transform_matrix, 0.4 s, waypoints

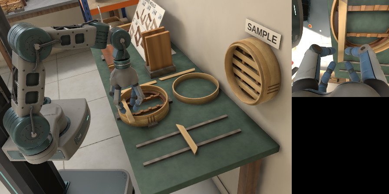R 381 52 114, -4 -20 -98, 94 -34 3, 46, tips 0 -32 157, 32 0 157, 0 33 157, -33 0 157. Base. Camera 624 -701 720, -17 79 -59, 98 11 -15
matrix: 0.343 0.939 -0.036 0.381 0.918 -0.343 -0.197 0.052 -0.197 0.034 -0.980 0.114; gripper: 0.046; thumb: 0.000 -0.032 0.157; index: 0.032 0.000 0.157; middle: 0.000 0.033 0.157; ring: -0.033 0.000 0.157
base: 0.000 0.000 0.000

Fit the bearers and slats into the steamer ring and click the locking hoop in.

matrix: 0.352 0.936 0.006 0.379 0.914 -0.343 -0.216 0.049 -0.200 0.082 -0.976 0.072; middle: 0.000 0.033 0.158; ring: -0.034 0.000 0.158
